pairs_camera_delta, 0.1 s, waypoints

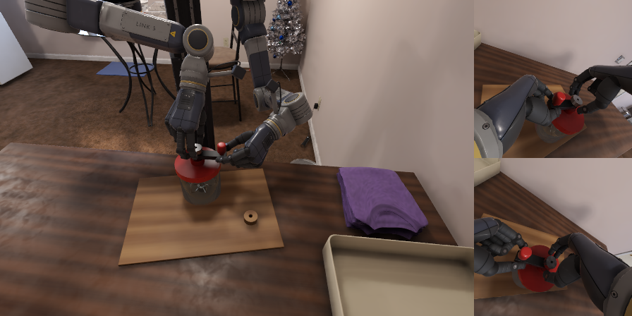R -103 -25 591, 0 73 68, -29 65 -70, 37, tips 15 21 124, 24 72 125, 5 73 125, -10 41 60, -22 40 54. L -40 -7 603, -91 27 30, 4 -68 73, 6, tips 16 -32 124, 15 -62 125, 6 -45 63, -10 -43 56, -22 -42 51. Base. Camera 556, 0 -73 -68

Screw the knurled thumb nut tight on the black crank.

R: position x=+0 y=+0 z=+0 rotation rx=+0.1 ry=-26.0 rz=-24.3 grip=+1 thumb thumb_x=+0 thumb_y=-1 thumb_z=+0 index index_x=+0 index_y=+0 index_z=+0 middle middle_x=+1 middle_y=+0 middle_z=+0 ring ring_x=+0 ring_y=-1 ring_z=+5 little little_x=+1 little_y=-1 little_z=+5 | L: position x=+0 y=+0 z=+0 rotation rx=+0.0 ry=+0.2 rz=+0.1 grip=-6 thumb thumb_x=+6 thumb_y=-38 thumb_z=-20 index index_x=+9 index_y=+39 index_z=-22 middle middle_x=+0 middle_y=+0 middle_z=+0 ring ring_x=+0 ring_y=+1 ring_z=+0 little little_x=+1 little_y=+1 little_z=+1 | base forward=+0 left=+0 turn_left=+0.0
